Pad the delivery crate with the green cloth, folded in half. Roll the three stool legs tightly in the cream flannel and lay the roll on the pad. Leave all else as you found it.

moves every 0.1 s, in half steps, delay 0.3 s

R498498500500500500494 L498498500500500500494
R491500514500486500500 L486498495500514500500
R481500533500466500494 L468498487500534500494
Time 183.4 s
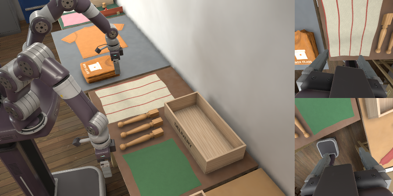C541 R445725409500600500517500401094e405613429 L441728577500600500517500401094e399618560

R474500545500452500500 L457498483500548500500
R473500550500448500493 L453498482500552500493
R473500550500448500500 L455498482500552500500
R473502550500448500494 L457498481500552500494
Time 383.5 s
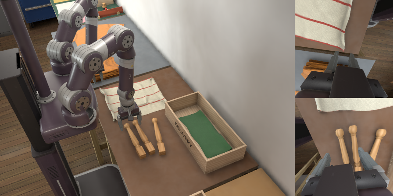C541 R464762489499600501592501538090e468635488 L407761590500600500407500464035e413635602

R501500498
hold
R501504498 L498498499
R503524493
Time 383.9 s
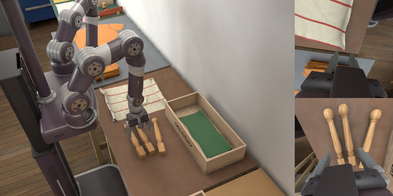C541 R471762481499600501592500538090e472634481 L407760590499600500407499464035e414634601

R504544489
R504550491500498500500
R502546494
R499540497
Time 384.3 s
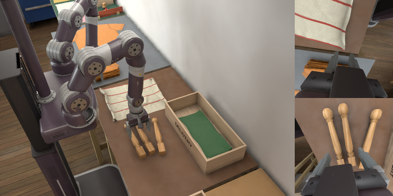C541 R472766481500600500592500538090e475640482 L407760591499600500407499464035e413634601

R496534499501500498493
R498524499
R501512498500500500491
R501504498
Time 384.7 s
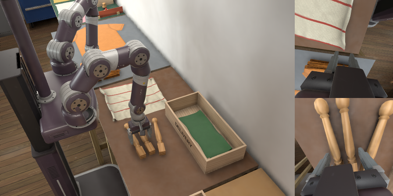C541 R472776480499600500592501539087e478649483 L407760591499600500407499464035e413634601

R499500497500500500492
R499500497
R499502497
hold
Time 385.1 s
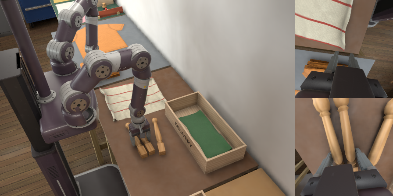C541 R472778480499600500592501539065e479651483 L407760591499600500407499464035e413634601

hold
R498498499500502500460
R498498499500502500460
R498498499500500500460
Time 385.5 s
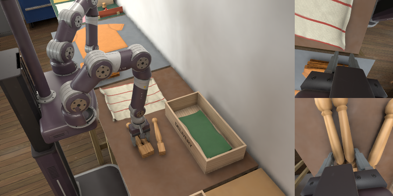C541 R472779480499600500592501539066e479652483 L407760591499600500407499464035e413634601

R499498497501500498460
R499498497501500498460
hold
hold
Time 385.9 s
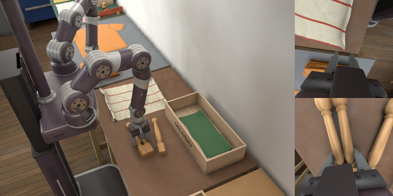C541 R472779480500600500592500539061e479652483 L407760591499600500407499464035e413634601

hold
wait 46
R496470505
R494444515
R490440537
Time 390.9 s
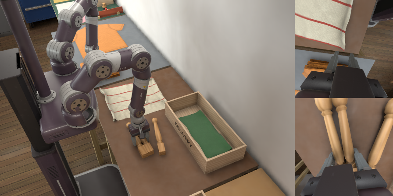C541 R472779480500600500592500539061e479651483 L407760591499600500407499464035e413634601

R486452559
R487472583501502503500
R491490600501504503500
R493500607500504500500
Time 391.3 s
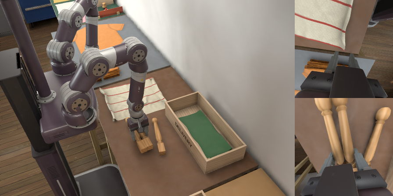C541 R471769486501600500592499539061e471640489 L407760590499600500407499464035e413634601

R492500609503504499500
R490500608503504499500
R492500609
R491498610502504501500
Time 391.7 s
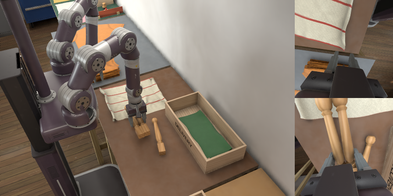C541 R469767507499600499593501536061e462640502 L407760591499600500407499464035e414634601

R491498610502504501500
R491500610502504501500
R490502608502504501500
R491508595503504499500
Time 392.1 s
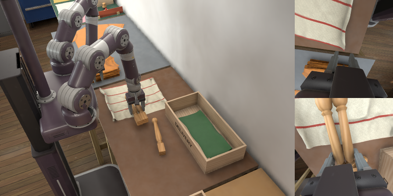C541 R467767531500600499595501533061e454644513 L407760591499600500407499464035e414634601

R494518577
R497530552
R498538533
R498534516
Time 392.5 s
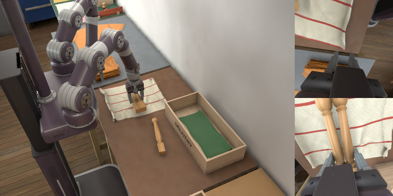C541 R465770552500600499595500530061e449653521 L407760591499600500407499464035e414634601

R500522506
R499514502
R500508500
R499504497
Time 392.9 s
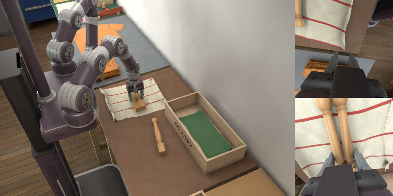C541 R465777559500600499595500530061e449662523 L407760591499600500407499464035e414634601

hold
hold
hold
hold
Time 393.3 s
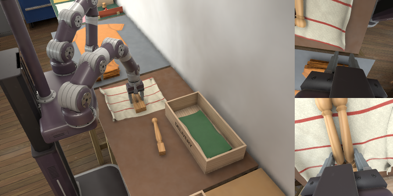C541 R465779559500600500595500530061e449663523 L407760591499600500407499464035e414634601

R499500497502500501510
R499500497502500501508
hold
hold
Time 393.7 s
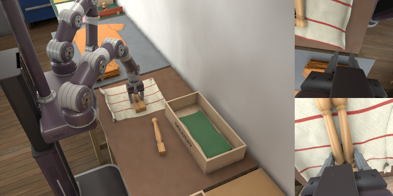C541 R465779559500600500595500530071e449663523 L407760591499600500407499464035e414634601

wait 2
R499494497
R499484497
R499470497500500500503
R499450497
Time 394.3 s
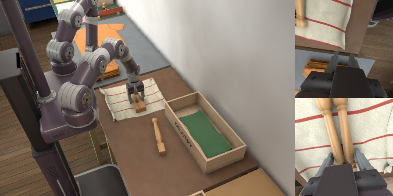C541 R465779559500600500595500530068e449663523 L407760591499600500407499464035e414634601

R502438490500500500496
R514446463500502500500
R527464431498506499496
R537480409498506499500
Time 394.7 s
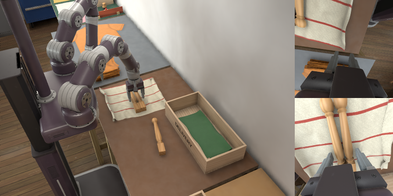C541 R465771559500600501595500530071e448654521 L407760591499600500407499464035e414634601

R543490394499506502496
R543494390499508502500
R543494388498508499496
R545494389498508499500
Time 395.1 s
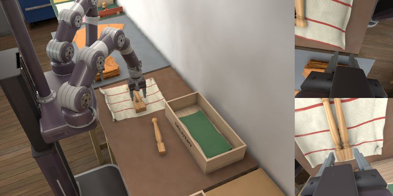C541 R471764544500600501596500527059e455645513 L407760591499600500407499464035e414634601

R545492391498506499496
R545492391498506499500
R543494388498508499496
R543494388498508499500
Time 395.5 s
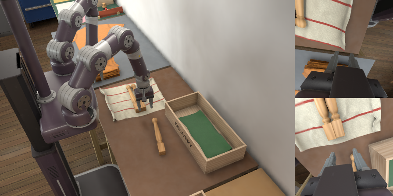C541 R481763521499600501598500521051e465640500 L407760591499600500407499464035e413634601

R543494394498506499500
R536496409498506499500
R528498427
R520502450
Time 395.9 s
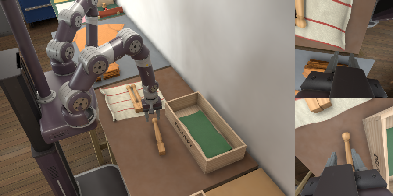C541 R491762498499600501599500516047e474637484 L407760591499600500407499464035e413634601

R511502466
R505502482
hold
hold
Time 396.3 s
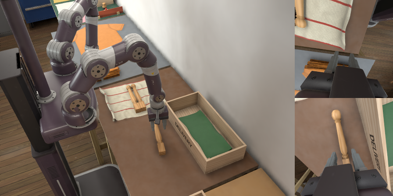C541 R496762485500600501599500514047e478637476 L407760590499600500407499464035e413634601

R499502497
R497526497
R494550498
R494556498
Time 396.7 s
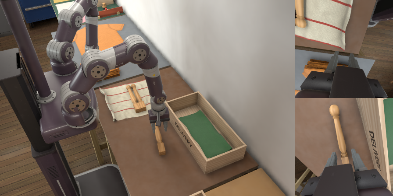C541 R497762483500600500599500514047e478637476 L407760591499600500407499464035e413634601

R496550499500498500500
R496544499
R496536499
R497520497
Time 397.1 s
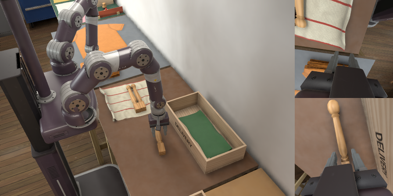C541 R496772483499600500599501514047e482647477 L407760591499600500407499464035e413634601

R499506497
hold
R498498499501500498460
R498498499501500498460
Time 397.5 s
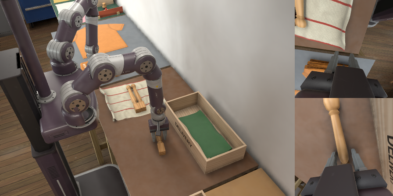C541 R496779483499600500599501515047e483652478 L407760591499600500407499464035e413634601

R498498499500500500460
R501498498500500500490
R501500498500500500490
R499500497500500500490
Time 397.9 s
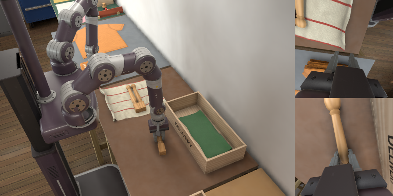C541 R496779483500600500599500515029e483652478 L407760591499600500407499464035e413634601

hold
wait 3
R494468504
R487438510
R479430526
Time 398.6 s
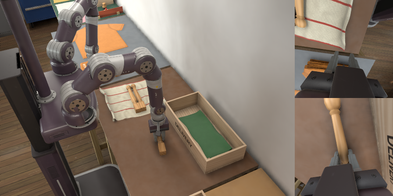C541 R496779483500600500599500515029e483652478 L407760591499600500407499464035e413634601

R470440544
R464458570499496502500
R463478591499494502500
R460488603500492500500
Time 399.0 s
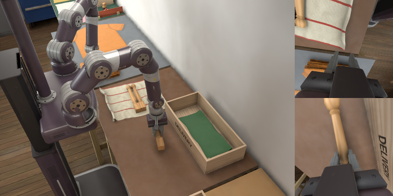C541 R493767487500600500599500515029e477640481 L407760590499600500407499464035e413634601

R459492606500492500500
R456492607502492501500
R456492607502494501500
R459492606502494501500
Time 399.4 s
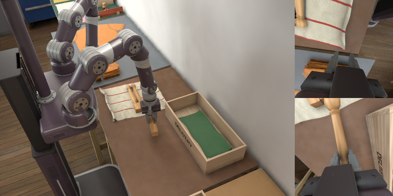C541 R485763507500600498598500519029e467639496 L407760591499600500407499464035e413634601

R459492606502492501500
R458490608500492500500
R459492606500494500500
R462500597502494501500
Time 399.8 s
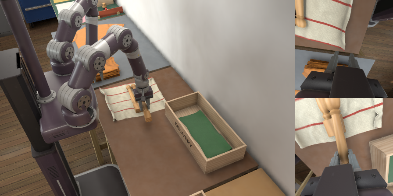C541 R476762530500600497597500524029e457641509 L407760591499600500407499464035e413634601

R466508583502494501500
R475524559
R485536539
R492534521
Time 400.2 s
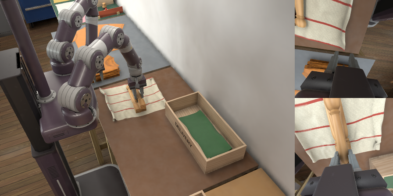C541 R468762551501600496596501529029e449648518 L407760591499600500407499464035e414634601

R495524509
R497516501
R498512499
hold
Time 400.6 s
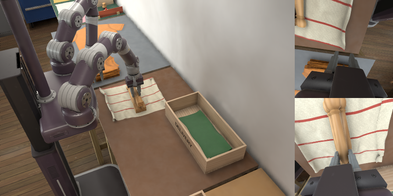C541 R465768559500600497596501530029e447656522 L407760591499600500407499464035e414634601

hold
hold
hold
hold
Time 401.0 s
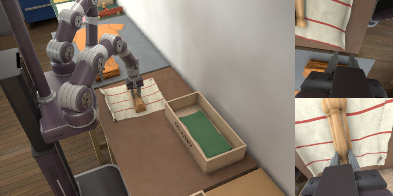C541 R465771559501600497596500530029e448657522 L407760591499600500407499464035e414634601

hold
R499496497
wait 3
R499498497500500500510
R499498497500500500503
R499498497500500500504
hold
R499494497
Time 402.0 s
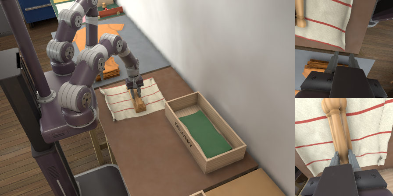C541 R465771559500600497596500530039e448657522 L407760591499600500407499464035e414634601

R499486497
R499472497
R499452497
R490446487
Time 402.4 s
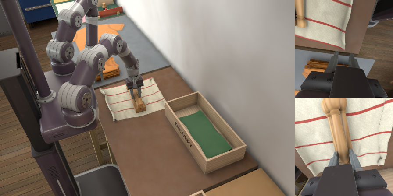C541 R465770559500600497596501530035e447656522 L407760591499600500407499464035e414634601

R475456471502498501500 L501498498
R457474451502496501500 L501500498
R442494434502496501500 L503502499501502498500
R435504425500496500500 L503502499
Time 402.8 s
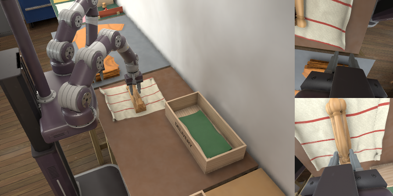C541 R463761558501600497595500530035e446646519 L407761591499600500407499464035e414634601

R431506424500496500500 L503500499500502500500
R431506424501496503500 L503500499
R433506425501494503500 L503502499502502501500
R443506433 L503500497
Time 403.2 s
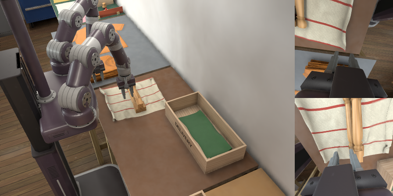C541 R451760544501600499595499533035e439638516 L408761591500600500406500465035e414635601

R456504448499498502500 L503500497500502500500
R468504466499498502500
R479502481
R488500491
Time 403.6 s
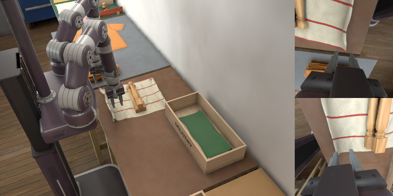C541 R438761529500600500593500536035e433635514 L409762591499600500406500466035e415636601

hold
hold
R499498497
hold
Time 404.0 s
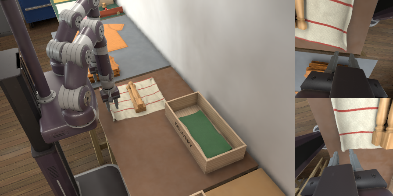C541 R434762526500600500593500536035e432635514 L409762591500600500406500467035e415636601

hold
hold
L497498497
hold
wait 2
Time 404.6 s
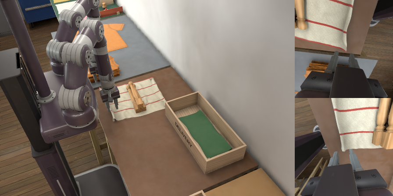C541 R434761526500600500593500536035e432635514 L409762591500600500406500467035e415636601

R498526495 L498524495500502500500
R494552493500500500497 L494550493500502500497
R493560495 L494558493500502500500
R495552496 L494552493
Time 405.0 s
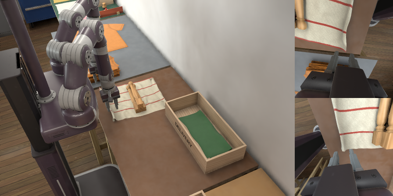C541 R434764526500600500593500536035e432637515 L408764590499600500406499467035e416638602

R498540495 L496538494
R498530495 L498526495
R499526497 L499522497
R499522497 L498520499
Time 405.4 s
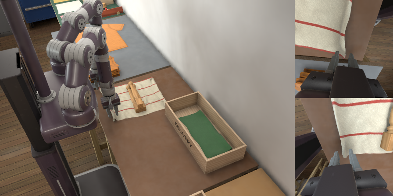C541 R433775525500600499593501536032e432648518 L407775590499600499405499468032e417651606

R498512499 L499512497
Re492508467
Re492504467
R501498498502500501494 L499498497500502500494
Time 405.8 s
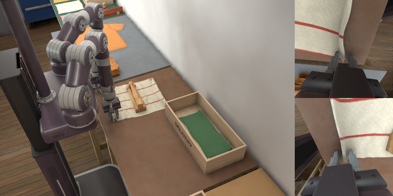C541 R433780525500600499593501536032e432653520 L407780589499600499405499468032e418656607

Re492504467
R499500497500500500500
Re488504465
Re490504466
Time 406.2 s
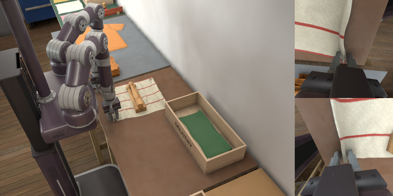C541 R433780525499600500593501536026e433653520 L407780589499600500405499469026e418656607

Re490504466
R499498497500500500493e490504466 L501498498501500498493
Re490504466
Re490504466
Re490504466
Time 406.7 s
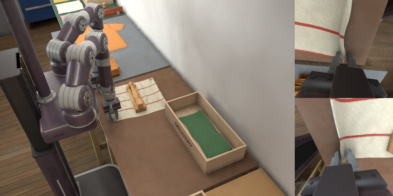C541 R433780525500600500593501536026e432653520 L407780589500600500405500469026e418656607

R499498497500500500493e490504466 L498498499500500500493
Re490504466
Re490504466
R499498497500500500495e490504466 L499500497502500501496
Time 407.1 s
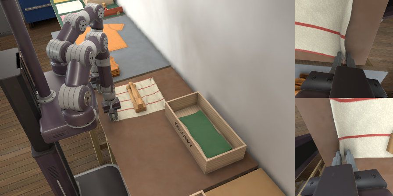C541 R433780525500600500593501536012e432653520 L408780589500600500405500469012e417656607

Re490504466
Re490506466
Re490506466 L499498497
Re490506466 L499498497500500500495
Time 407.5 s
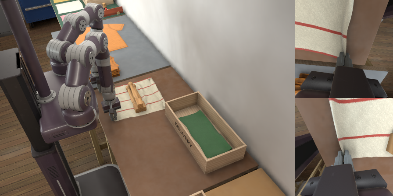C541 R433780525500600500593501536009e432653520 L407780590500600500405500469006e418656607

Re490506466
Re490506466
Re490506466
Re490506466
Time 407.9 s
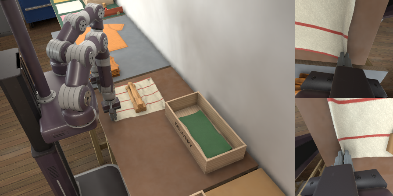C541 R433780525500600500593501536009e432653520 L407780590500600500405500469003e418656607

Re490506466
Re490506466
Re490506466
Re490506466
Re490506466
Re490506466
Re490506466
Re490506466
Re490506466
Re490506466
Re490506466
Re490506466
Re490506466
Re490506466
Re490506466
Re490506466
Re490506466
Re490506466
Re490506466
Re490506466
Re490506466
Re490506466
Re490506466
Re490506466
Re490506466
Re490506466
Re490506466
Re490506466
Re490506466
Re490506466
Re490506466
Re490506466
Re490506466
Re490506466
Re490506466
Re490506466
Re490506466
Re490506466
Re490506466
Re490506466
Re490506466
Re490506466
Re490506466
Re490506466
Re490506466
Re490506466
Re490506466
Re490506466
Re490506466
Re490506466
Re490506466
Re490506466
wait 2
R514476501501504498500 L512476502
R530452505501508498500e516458470 L528452506500502500500
R536444506500508500500e518452464 L538444508
R538444506500506500500 L544446508
R542446508500506500500 L551448513
R546452509 L558452516
